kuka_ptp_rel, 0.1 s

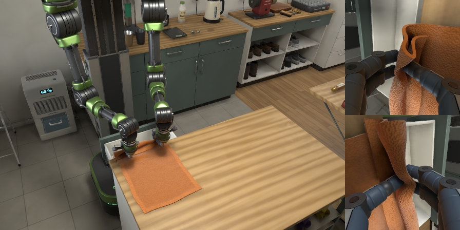R joints -19 5 92 -1 -94 -161, 400 -89 837, -60 0 -80, -80 1 60, 0, tips 0 -7 143, 12 11 147, -12 11 146. L joints -19 5 93 -1 -94 -162, 400 89 841, -60 0 -80, 80 0 -60, 3, tips 0 8 143, 12 -12 146, -12 -12 146. Torso joints 683. Base. Camera 1425 -376 1901, -69 37 -62, 46 89 2

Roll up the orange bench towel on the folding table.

R: PTP_REL {A1 0.48, A2 2.07, A3 -3.72, A4 0.99, A5 -1.56, A6 -0.39}
R: GRIP(0.0)
L: PTP_REL {A1 0.54, A2 2.22, A3 -4.05, A4 1.01, A5 -1.39, A6 -0.45}
L: GRIP(0.0)
